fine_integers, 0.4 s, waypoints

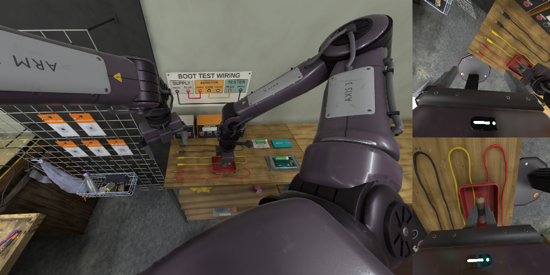R 380 -293 43, 0 1 -100, -88 47 1, 17. L 437 -78 237, 0 0 -100, 0 -100 0, 110. Base. Camera 123 -42 616, 57 -34 -75, -51 -86 0
37980,-29345,4335,16190,-26912,-103,1657,43729,-7757,23708,-31389,-6,35,11000,0,0,0

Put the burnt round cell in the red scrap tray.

37940,-29433,2376,16095,-27006,8,2757,43710,-7801,23700,-31375,-3,14,11000,13,2,1
